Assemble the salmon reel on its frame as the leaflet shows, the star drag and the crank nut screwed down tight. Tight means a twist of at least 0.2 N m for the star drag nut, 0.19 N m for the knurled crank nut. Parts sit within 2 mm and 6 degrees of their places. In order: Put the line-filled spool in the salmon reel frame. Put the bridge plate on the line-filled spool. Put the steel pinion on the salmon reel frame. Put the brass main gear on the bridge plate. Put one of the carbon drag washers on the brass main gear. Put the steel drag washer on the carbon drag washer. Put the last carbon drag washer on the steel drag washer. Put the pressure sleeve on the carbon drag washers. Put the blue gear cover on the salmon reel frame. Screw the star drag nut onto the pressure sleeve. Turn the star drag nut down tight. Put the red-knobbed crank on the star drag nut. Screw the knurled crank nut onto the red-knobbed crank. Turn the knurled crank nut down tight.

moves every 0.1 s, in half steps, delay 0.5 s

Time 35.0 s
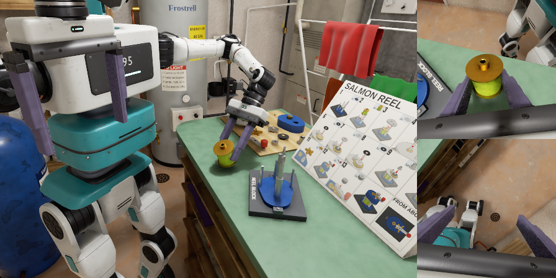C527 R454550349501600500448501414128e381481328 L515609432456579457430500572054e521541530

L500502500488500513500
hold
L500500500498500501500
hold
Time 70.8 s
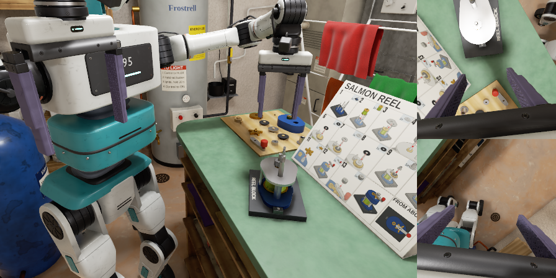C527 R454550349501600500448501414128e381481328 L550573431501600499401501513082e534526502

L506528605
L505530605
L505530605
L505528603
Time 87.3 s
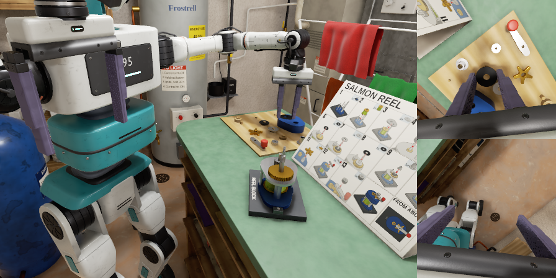C527 R454550349501600500448500414128e381481328 L572593479500600500401500513042e519536533

L463462407
L464466405
L468468404
L472474403
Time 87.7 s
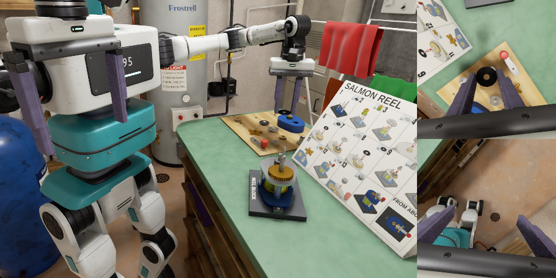C527 R454550349501600500448500414128e381481328 L564582460500600500401500513042e525533524

L475478400
L478484397
L481488395
L485492396
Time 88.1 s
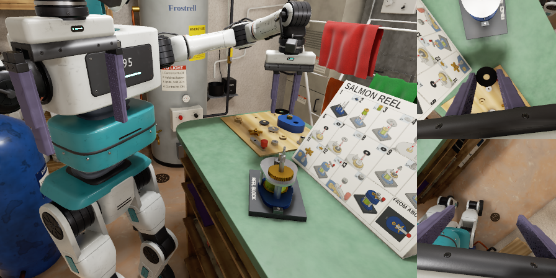C527 R454550349501600500448500414128e381482328 L557575442500600500401500513042e532528510

L487494397
L487500403e489484412
L488508414
L494516440
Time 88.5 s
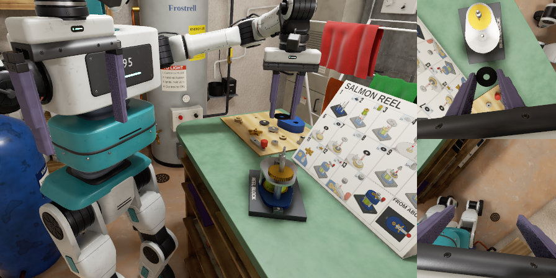C527 R454550349501600500448500414128e381482328 L552570420500600501401500513042e536524490

L499524473
L502520494
L500510500
hold
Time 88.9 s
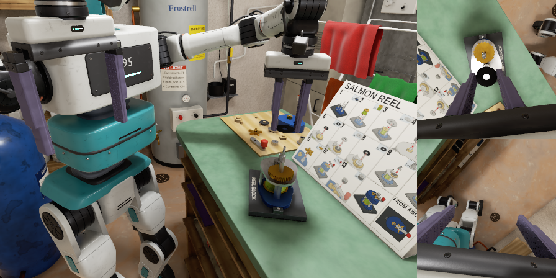C527 R454550349501600500448500414128e381481328 L548569396499600501401499513042e535520469

hold
L500512500
L499524502
L499532502
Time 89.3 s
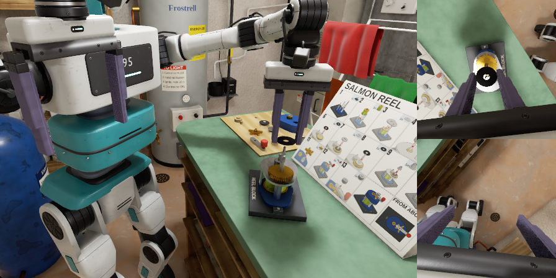C527 R454550349501600500448500414128e381481328 L547573390500600500401500513042e534521462

L500532500
L500528500
L502524501
L502528501
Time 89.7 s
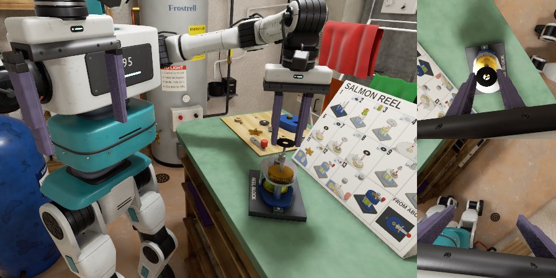C527 R454550349501600500448501414128e381481328 L547575390500600500401500513042e534522462

L500536500
L500542500
L500542500
L500532500
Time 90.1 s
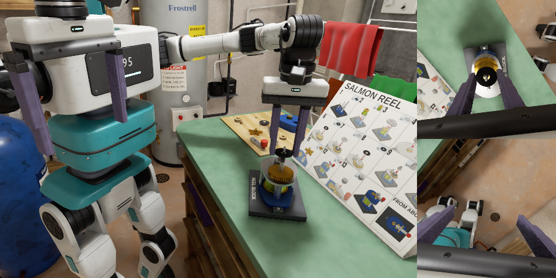C527 R454550349501600500448501414128e381481328 L547581390500600500401500513042e535525463

L500518500
hold
L500502500
hold
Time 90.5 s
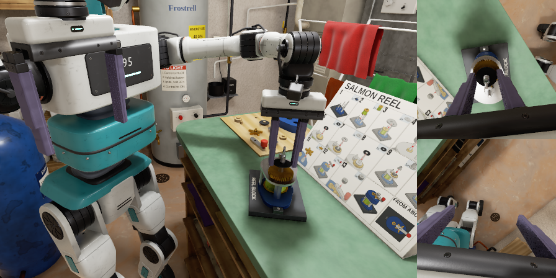C527 R454550349501600500448501414128e381481328 L547589390500600500401500513042e536529464

hold
L500502500500498500522
hold
hold
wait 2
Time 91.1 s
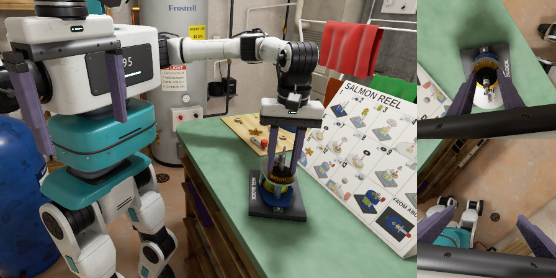C527 R454550349501600500448501414128e381481328 L547593390500600500401500513042e536531464

L500498500
L500492500
L500480500
L500462500
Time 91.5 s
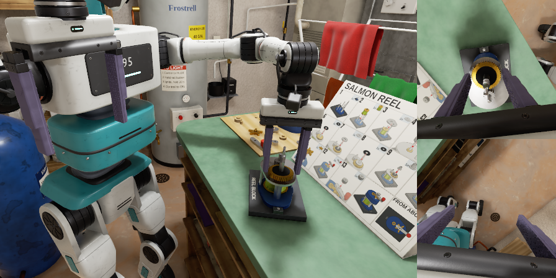C527 R454550349501600500448501414128e381481328 L547593390500600500401500512064e536531464

L500440500
L501422504
L501416511
L506434537
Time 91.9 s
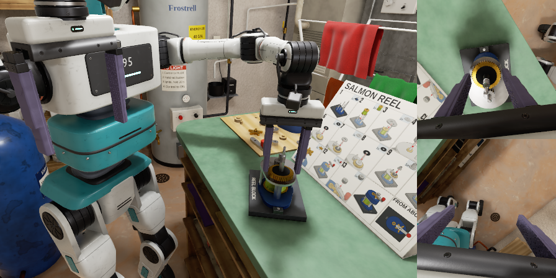C527 R454550349501600500448501414128e381481328 L547592390500600500401500512064e536531464

L513470574
L519496598
L521506607
L519510607
